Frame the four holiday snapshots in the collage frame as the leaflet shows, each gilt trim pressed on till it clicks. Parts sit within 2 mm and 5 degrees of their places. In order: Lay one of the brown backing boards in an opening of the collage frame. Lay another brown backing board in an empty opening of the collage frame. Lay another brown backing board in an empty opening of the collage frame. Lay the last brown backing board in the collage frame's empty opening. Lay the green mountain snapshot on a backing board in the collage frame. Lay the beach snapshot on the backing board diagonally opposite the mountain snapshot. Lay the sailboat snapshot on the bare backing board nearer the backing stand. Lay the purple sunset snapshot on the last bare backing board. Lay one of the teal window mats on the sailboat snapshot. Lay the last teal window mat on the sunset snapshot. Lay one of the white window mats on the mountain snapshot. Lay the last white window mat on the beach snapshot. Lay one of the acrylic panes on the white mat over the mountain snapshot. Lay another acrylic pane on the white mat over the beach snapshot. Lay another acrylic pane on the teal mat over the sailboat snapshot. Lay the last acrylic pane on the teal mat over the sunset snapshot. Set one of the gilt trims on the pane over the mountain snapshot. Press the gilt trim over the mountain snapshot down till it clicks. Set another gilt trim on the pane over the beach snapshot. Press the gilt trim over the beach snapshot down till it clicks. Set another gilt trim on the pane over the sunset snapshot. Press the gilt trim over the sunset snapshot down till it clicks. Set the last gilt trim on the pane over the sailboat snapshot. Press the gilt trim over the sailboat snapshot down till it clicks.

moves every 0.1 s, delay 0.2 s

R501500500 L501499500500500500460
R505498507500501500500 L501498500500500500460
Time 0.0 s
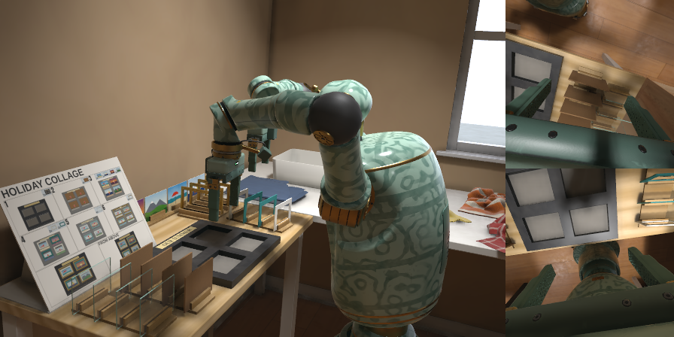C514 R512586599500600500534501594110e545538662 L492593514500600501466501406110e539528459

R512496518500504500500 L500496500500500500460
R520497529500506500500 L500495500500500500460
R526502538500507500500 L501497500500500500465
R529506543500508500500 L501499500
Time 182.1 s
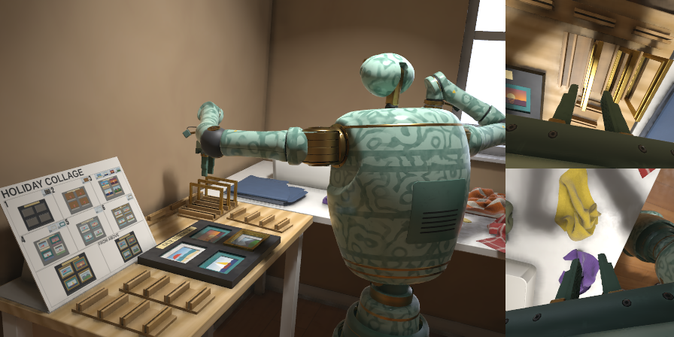C514 R671578692500600499510499400026e729560670 L469616678500600499541501591035e479571607

hold
L501508500
L500516500
L500521499501500499500
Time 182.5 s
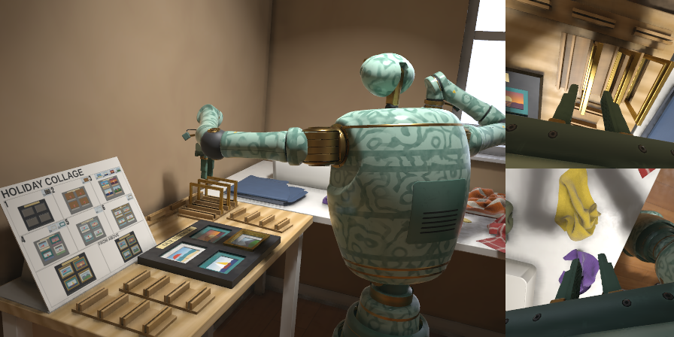C514 R671578692500600499510500400026e729560670 L469617678500600500541500591035e479572607

L500521499
L500520499501500499500
L500517499501500499465
L500510499
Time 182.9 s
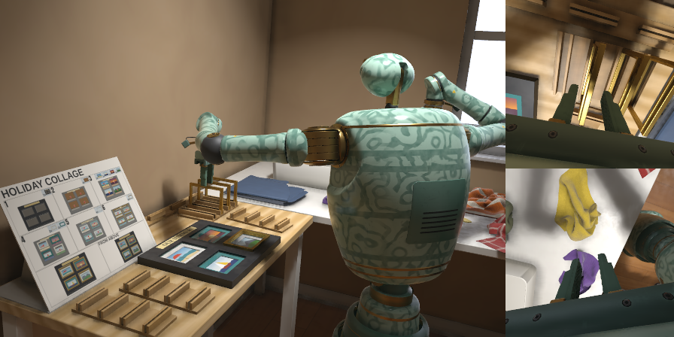C514 R671578692500600499510499400026e729560670 L469625678501600501540499591035e479576606

L500503500500500500500
L500501500
L500498500
L499486499
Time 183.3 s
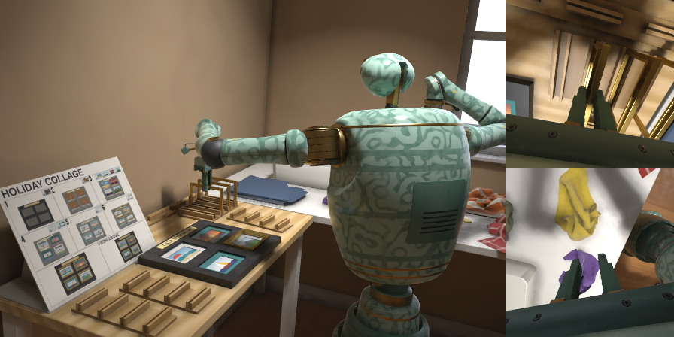C514 R671578692500600500510500400026e729560670 L469629678502600501540498591012e480578606

L499473497501501500500
L499472483502508497500
L497480467503515494500
L495491453504521491500
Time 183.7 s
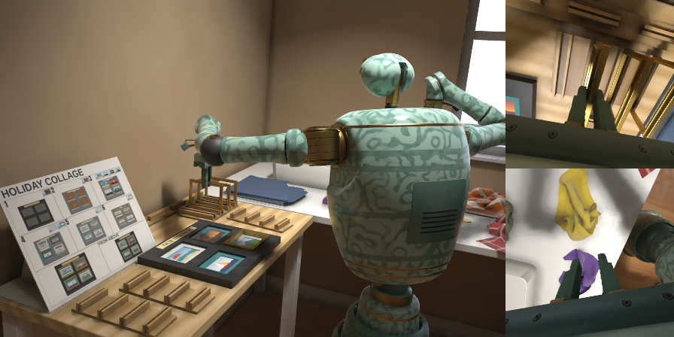C514 R670578692500600499510499400026e729560670 L468624678502600502541498591012e479576605

L495499446505524489500
L496503443506525488500
L496503443506526489500
L496502442505526489500
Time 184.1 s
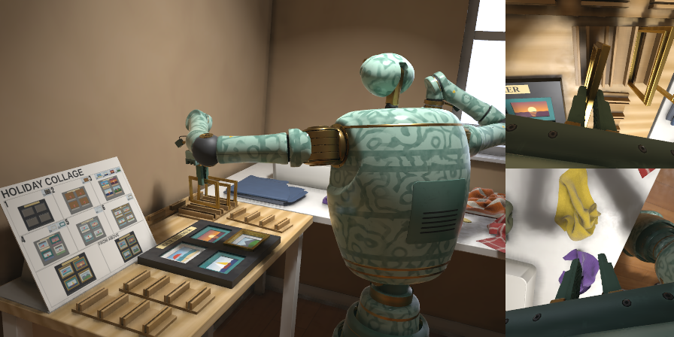C514 R670578692500600499510499400026e729560669 L467619661513599506563487576012e475573587

L496502442505526489500
L496502442506526489500
L495502441506526489500
L495503440505526489500
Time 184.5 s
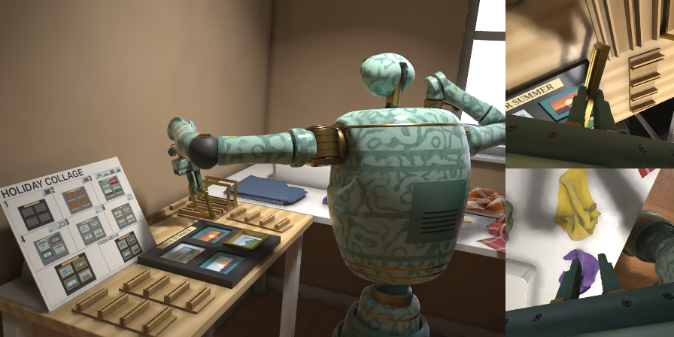C514 R671578692500600499510499400026e729560669 L465621637530595506583470547012e475569567

L495503440504526488500
L495505440503526488500
L495506440502526489500
L495508440501526489500
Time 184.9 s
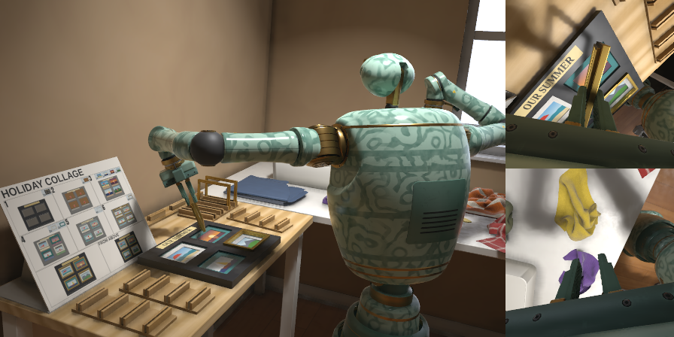C514 R671578692500600499510499400026e729560669 L463622613546589500588454511012e478564554

L495510441500525489500
L495510449498521490500
L496508461498517492500
L498505477498510496500
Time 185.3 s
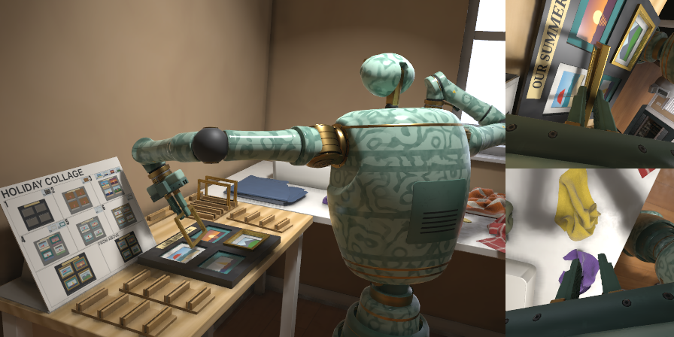C514 R671578692500600499510500400026e729560670 L461625589556581484578442479012e480561549

L500502491499504499500
hold
hold
L500502499500500498500
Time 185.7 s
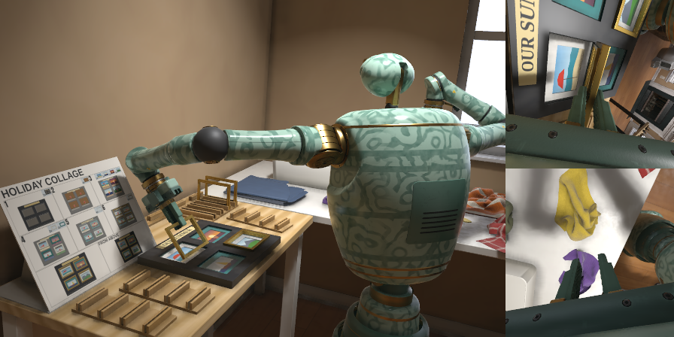C514 R671578692500600499510500400026e729560670 L459628579558577474570436469012e480561549

L501505499501500498500
L501506499
L500505499500500500523
hold
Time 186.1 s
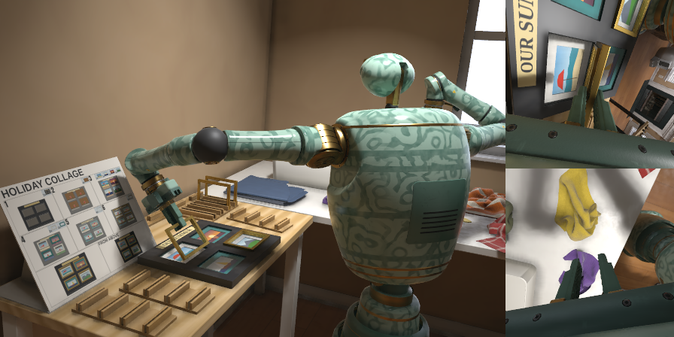C514 R671578692500600499510500400026e729560670 L460629578560576474569435468012e479562550

L500501500
hold
L500500500501500500500
L498501501502500503500
